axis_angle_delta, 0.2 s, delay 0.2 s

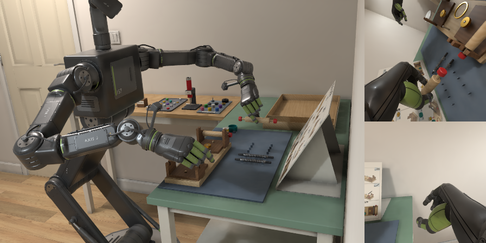R 562 -340 176, 55 46 -70, 82 -43 36, 19, tips 15 23 124, 16 71 126, 7 44 74, -10 40 66, -22 39 59. L 590 151 134, 47 -2 -88, 0 100 -3, 8, tips 15 -30 124, 16 -62 125, 7 -45 63, -10 -42 57, -22 -42 51. Base. Camera 927 -1214 608, -41 85 -31, 91 41 -9

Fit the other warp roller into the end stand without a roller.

right position: 0.0 0.0 -0.1; gripper: 1.9; thumb: 0.0 0.0 0.0; index: 0.1 0.0 0.0; middle: 0.0 0.0 0.0; ring: 0.0 0.0 0.0; little: 0.0 0.0 0.0
left position: -4.3 -8.3 0.8; rotation: -1.00 0.07 -0.03 2.0; gripper: 0.0; thumb: 0.1 -1.1 -0.3; index: 0.2 1.1 -0.3; middle: 0.0 0.0 0.0; ring: 0.0 0.0 0.0; little: 0.1 0.0 0.1
base: 0.0 0.0 0.0
